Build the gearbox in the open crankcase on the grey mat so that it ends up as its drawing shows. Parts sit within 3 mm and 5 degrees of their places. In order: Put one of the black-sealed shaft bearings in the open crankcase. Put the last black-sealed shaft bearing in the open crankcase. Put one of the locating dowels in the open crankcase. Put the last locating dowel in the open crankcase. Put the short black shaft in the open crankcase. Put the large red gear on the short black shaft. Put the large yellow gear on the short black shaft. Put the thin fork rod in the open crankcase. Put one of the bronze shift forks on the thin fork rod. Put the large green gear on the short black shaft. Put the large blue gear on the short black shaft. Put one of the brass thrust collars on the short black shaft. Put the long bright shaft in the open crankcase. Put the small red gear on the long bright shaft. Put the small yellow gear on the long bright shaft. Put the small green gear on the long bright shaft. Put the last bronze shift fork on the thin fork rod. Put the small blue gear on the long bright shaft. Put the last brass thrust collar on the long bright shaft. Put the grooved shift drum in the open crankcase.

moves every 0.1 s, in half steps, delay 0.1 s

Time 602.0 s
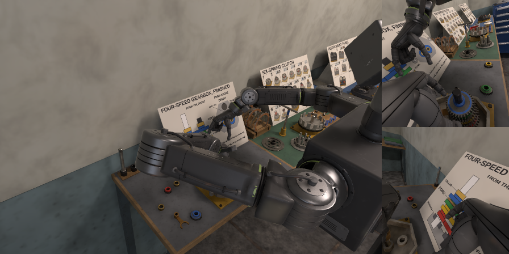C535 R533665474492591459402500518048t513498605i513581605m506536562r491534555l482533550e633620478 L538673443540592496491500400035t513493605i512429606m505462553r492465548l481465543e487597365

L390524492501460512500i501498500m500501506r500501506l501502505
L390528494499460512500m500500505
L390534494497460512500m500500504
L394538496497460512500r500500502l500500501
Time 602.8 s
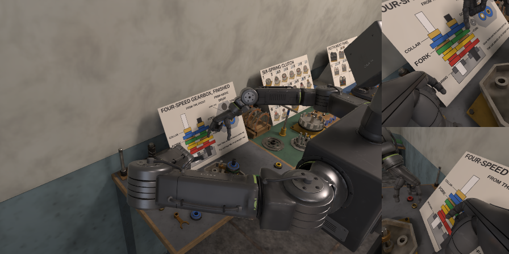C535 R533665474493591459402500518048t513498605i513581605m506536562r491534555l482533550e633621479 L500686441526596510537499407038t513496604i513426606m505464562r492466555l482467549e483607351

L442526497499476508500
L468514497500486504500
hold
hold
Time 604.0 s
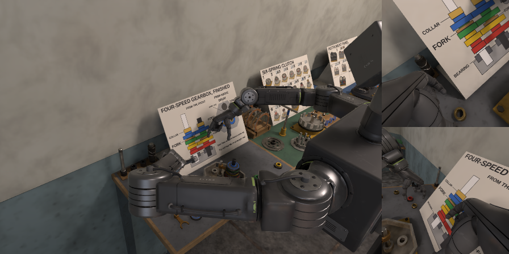C535 R533665474493591459402500518048t513498605i513581605m506536562r491534555l482533550e633621479 L490690441521597512550500413038t513496604i513426606m505464562r492466555l482467550e483612350

L508546499t500489500i500511500
L508546501t500499500i500501500
L510540501t500494499i500506499m500500499
L508528501t500499500i500503500m500500501
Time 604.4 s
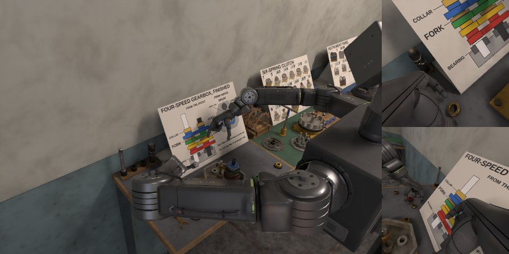C535 R533665474493591459402500518048t513498605i513581605m506536562r491534555l482533550e633621479 L491698442521597512550500413025t513487605i513435606m505464562r492466555l482467550e484616351

L506514501t500497500
Lt500498500i500503500m500500501
Lt501491499i501509498m500500498r500500499l500500499
Lt501485497i501514496m500500497r500500497l500500498
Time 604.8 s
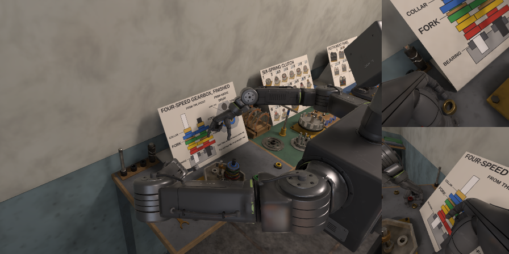C535 R533665474493591459402500518048t513498605i513581605m506536562r491534555l482533550e633621479 L492700442521597512550500413020t513484604i513439605m505464563r492466555l482467550e485619352

Lt500499500i500498500m500499500r500500501l500500501
Lt499504501i499493502m500500501
Lt499506501i499492502r500500502l500500501
Lt499506501
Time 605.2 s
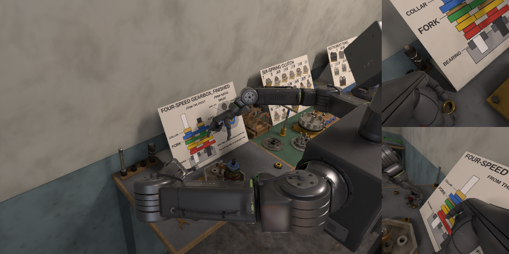C535 R533665474493591459402500518048t513498605i513581605m506536562r491534555l482533550e633621479 L492700442521597512550500413015t513480604i513440605m506463562r492466555l482467550e485619352

Lt500496500i500505500
L500500498500504500500i500507500
hold
Lt500495500i501507500
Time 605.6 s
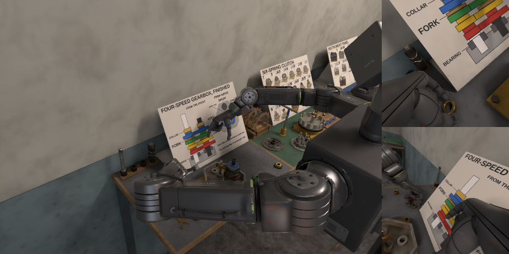C535 R533665474493591459402500518048t513498605i513581605m506536562r491534555l482533550e633621479 L491700442521597512549500413013t513479604i513443606m506464562r492466556l482467550e485619352

L502500498t500501500
Lt500495499i501508498
Lt501489497i502513496m500500498r500500498l501500498
Lt501483495i502515494m500500497
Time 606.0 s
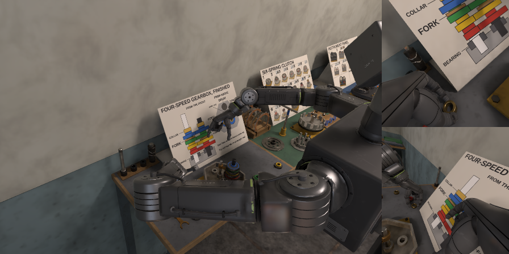C535 R533665474493591459402500518048t513498605i513581605m506536562r491534555l482533550e633621479 L491700442521597512548500412011t513479605i513446606m506464562r492466555l482467550e485618352

Lr500500497
Lt502483495i502514495m500500497l500500498
Lm500500497r500500498
Lt502484496r500500498l500500498
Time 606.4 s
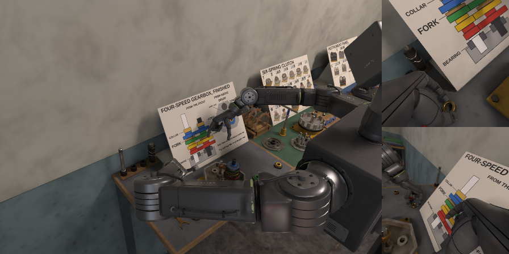C535 R533665474493591459402500518048t513498605i513581605m506536562r491534555l482533550e633621479 L491700442521597512548500412009t513477604i513447605m506464558r492466552l482467547e485618352

L502498498
Lm500500497r500500498l500499498
L508486499
L518462498i502515495r499500498l500499498e494474497
L538434500
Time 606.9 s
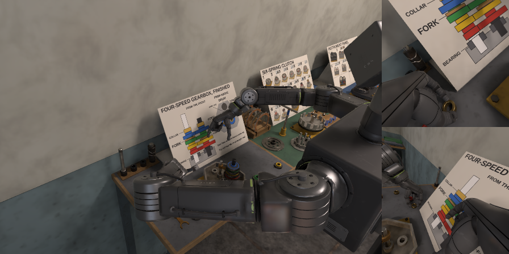C535 R533665474493591459402500518048t513498605i513581605m506536562r491534555l482533550e633621479 L492700442521597512548500412009t513477604i514446605m506464555r492467550l482466545e485618352

L562414498t502484495m500499499r500499498
L583404498
L593398499500500500500
L597398499e499458516
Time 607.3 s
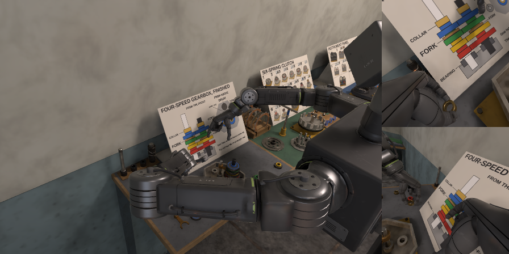C535 R533665474493591459402500518048t513498605i513581605m506536562r491534555l482533550e633621479 L501687442521597512549500413010t513477604i514446605m506463553r492466548l482466544e483612350

L597396499r499499499l500499499
L602402500498500500500
L608410500
L619434499
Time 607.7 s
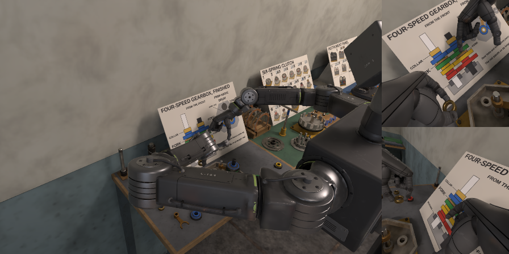C535 R533665474493591459402500518048t513498605i513581605m506536562r491534555l482533550e633620479 L517669442521597512549501413010t513477604i514446605m506463553r491465547l482465543e483605353

L627462498500498500500e525490579
L621488499
L597504499
L564510498
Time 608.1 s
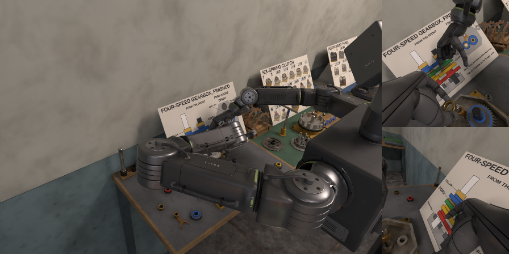C535 R533665474493591459402500518048t513498605i513581605m506536562r491534555l482533550e633621479 L535661442520597512550500413010t513477604i514446605m506463553r491465547l482465543e487603365

L532508497
hold
L504500496500502498500
hold
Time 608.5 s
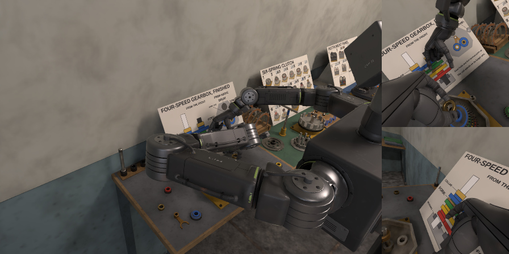C535 R533665474493591459402500518048t513498605i513581605m506536562r491534555l482533550e633621479 L546663442520597512550500413010t513477604i514446605m506463553r491465547l482465543e489605371

hold
hold
hold
Lt503484495i501515495r500499500
L498500498
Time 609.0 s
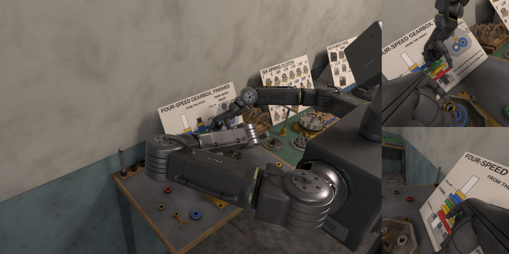C535 R533665474493591459402500518048t513498605i513581605m506536562r491534555l482533550e633621479 L546663442521597512549500413010t513477604i514446605m506463553r491465547l482465543e489605371

hold
hold
hold
L500502498500500502500
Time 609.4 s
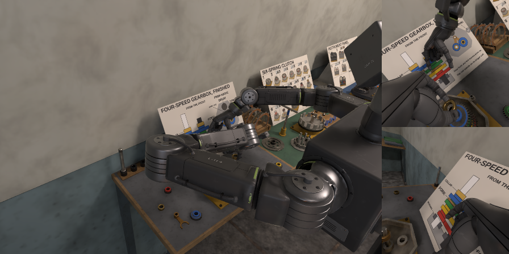C535 R533665474493591459402500518048t513498605i513581605m506536562r491534555l482533550e633621479 L546663442521597512549500413010t515477604i513446605m506463553r491464547l482465543e489605371

L498506498
L498512498t499485495
L498516498502500502500
L500522498
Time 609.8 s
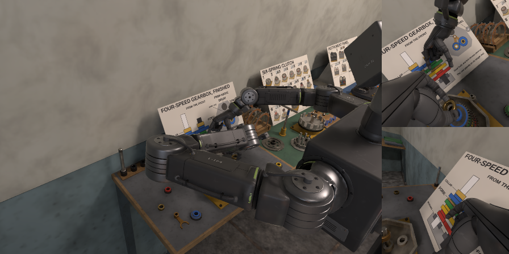C535 R533665474493591459402500518048t513498605i513581605m506536562r491534555l482533550e633621479 L545664442520597512549500413009t515477604i513446605m506463553r491464547l482465543e489606371

L500528498
L500530498
L500528496e502516500
L500518496e500506500
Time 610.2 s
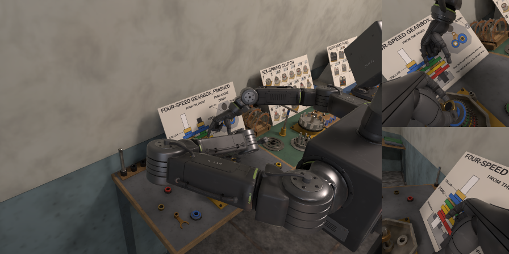C535 R533665474493591459402500518048t513498605i513581605m506536562r491534555l482533550e633621479 L545668443520597512549501413010t514477604i513446605m506463553r491464547l482465543e490609371

hold
hold
hold
Lt500488497i502512497
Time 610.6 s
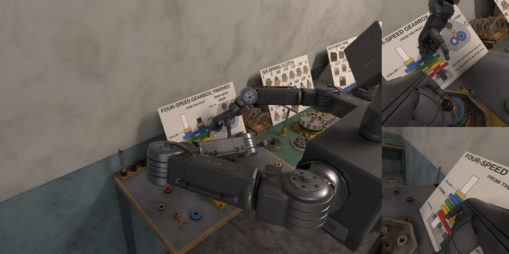C535 R533665474493591459402500518048t513498605i513581605m506536562r491534555l482533550e633621479 L545671442520597512549501413010t514477604i513446605m506463553r491464547l482465543e490610371

L500496498t500496499i501504499
Lt500501500i500499500
L498494498t500501500
L483486492500498500500t500502500i500499500
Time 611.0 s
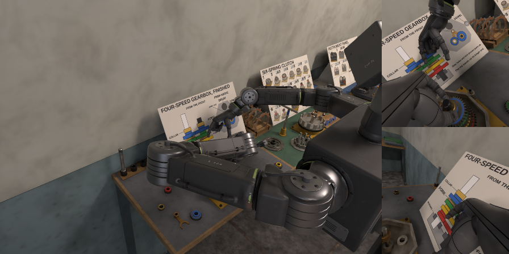C535 R533665474493591459402500518048t513498605i513581605m506536562r491534555l482533550e633621479 L545671442520597512549501413011t514478604i513445606m506463553r491464547l482465543e490610371

L461476486498498502500t500502500i500498500
L430472477498496504500t500505500i500494500m500500501r500501501l500501501
L402472471497494506500t499505500m500501505r500502503e469466425
L384474473497494508500t499503500m500501506r500501505l500502504e468462415
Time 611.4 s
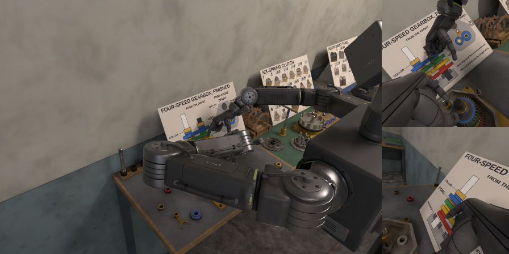C535 R533665474492591458402500518048t513498605i513581605m506536562r491534555l482533550e633621479 L539668441519598512550501414015t514481604i513442606m506463553r491464547l482465543e487607366

L377476480497494508500t499501500m500501506l500501503e475462421
L376482494495494508500t499500500m500500505r500500502l501501505
L375484506495494508500r500500502
L374488516495494508500l501501503
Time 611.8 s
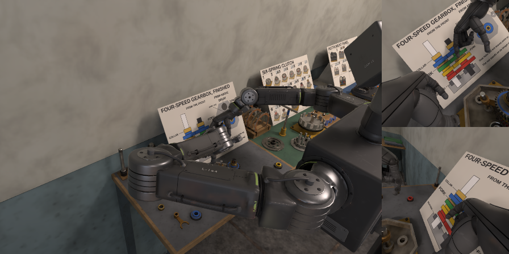C535 R533665474493591459402500518048t513498605i513581605m506536562r491534555l482533550e633621479 L518664437514598511553502415020t513484604i513438606m506464560r491466552l482467547e483601352

L376488520497492508500r500500502
L375488522497492508500r500500502l500500501e500482496
L375488522497494510500
L375488524497494510500
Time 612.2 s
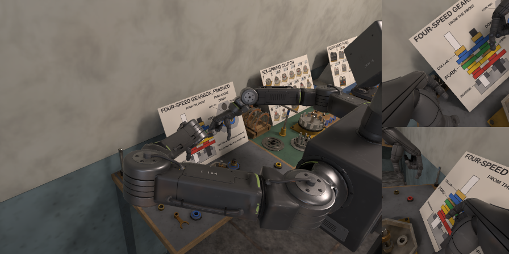C535 R533665474493591459402500518048t513498605i513581605m506536562r491534555l482533550e633621479 L499662440511599509556501417020t513484604i513438606m506464562r492466554l482468549e482598348

L377488525497494510500
L377490525497492508500
L377490525497494508500
L377490525497494508500e510500543
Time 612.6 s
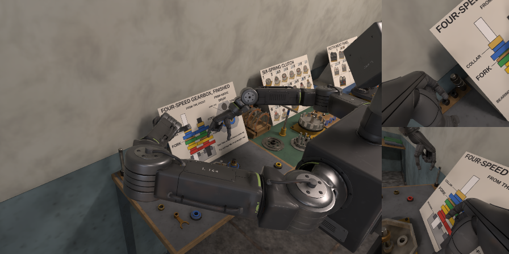C535 R533665474493591459402500518048t513498605i513581605m506536562r491534555l482533550e633621479 L474660445505600506559502419020t513484604i513438606m506464562r492466555l482467550e482597350

L377490525497494510500
L379488523497492510500
L386490521497494510500
L406492517499494508500
